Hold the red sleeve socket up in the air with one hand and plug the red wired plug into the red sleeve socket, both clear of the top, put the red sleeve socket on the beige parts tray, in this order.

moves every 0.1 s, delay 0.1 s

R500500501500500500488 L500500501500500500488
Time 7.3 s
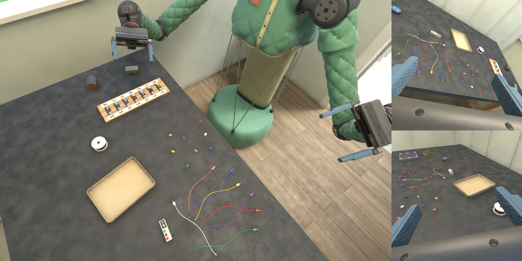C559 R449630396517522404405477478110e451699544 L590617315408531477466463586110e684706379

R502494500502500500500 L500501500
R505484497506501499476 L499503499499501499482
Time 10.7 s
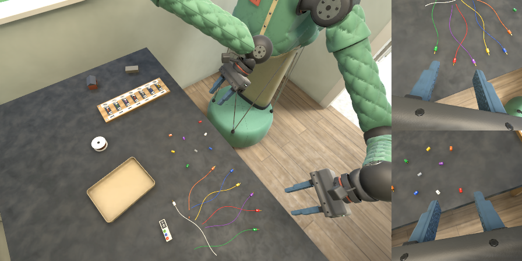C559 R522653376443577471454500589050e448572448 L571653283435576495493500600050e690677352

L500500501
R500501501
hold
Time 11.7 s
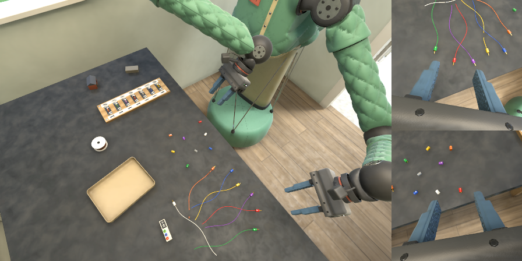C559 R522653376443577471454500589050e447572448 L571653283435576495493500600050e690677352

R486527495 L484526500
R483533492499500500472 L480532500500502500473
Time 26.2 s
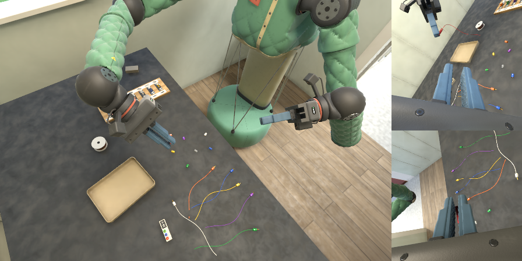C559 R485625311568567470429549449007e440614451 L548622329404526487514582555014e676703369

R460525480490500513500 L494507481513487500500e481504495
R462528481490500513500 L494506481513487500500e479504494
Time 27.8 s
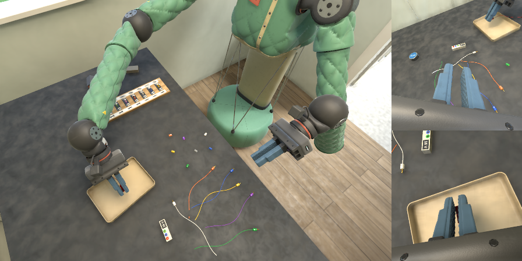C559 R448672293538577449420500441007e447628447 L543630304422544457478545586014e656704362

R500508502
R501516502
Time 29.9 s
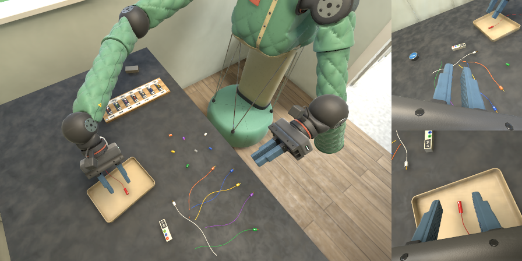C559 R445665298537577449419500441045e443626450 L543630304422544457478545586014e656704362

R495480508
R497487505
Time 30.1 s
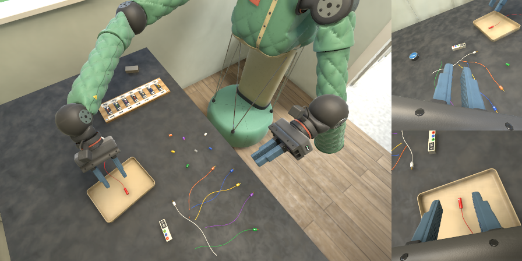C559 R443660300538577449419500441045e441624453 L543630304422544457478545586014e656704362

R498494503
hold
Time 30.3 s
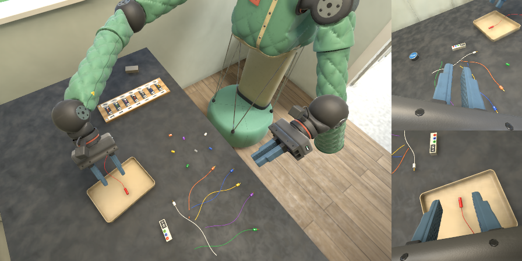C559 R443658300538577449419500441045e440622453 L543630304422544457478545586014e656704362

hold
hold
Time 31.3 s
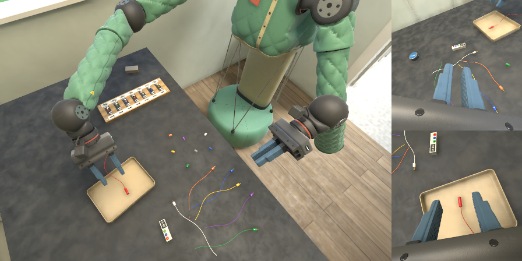C559 R443658300538577449420500441045e440622453 L543630304422544457478545586014e656704362

hold
hold
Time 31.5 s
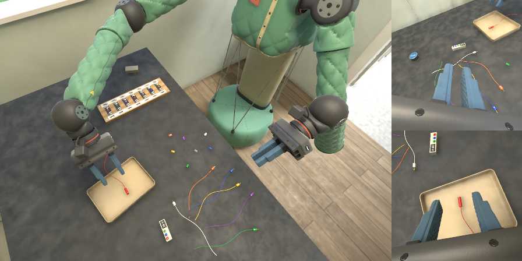C559 R443658300538577449420500441045e440622453 L543630304422544457478545586014e656704362

hold
hold
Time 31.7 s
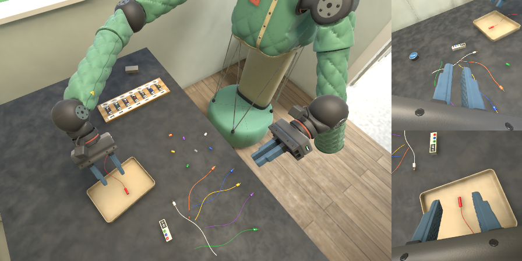C559 R443658300538577449420500441045e440622453 L543630304422544457478545586014e656704362

hold
hold
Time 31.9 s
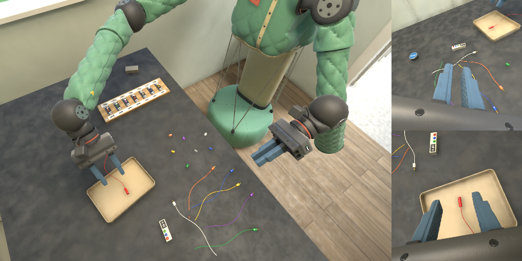C559 R443658300538577449420500441045e440622453 L543630304422544457478545586014e656704362

done
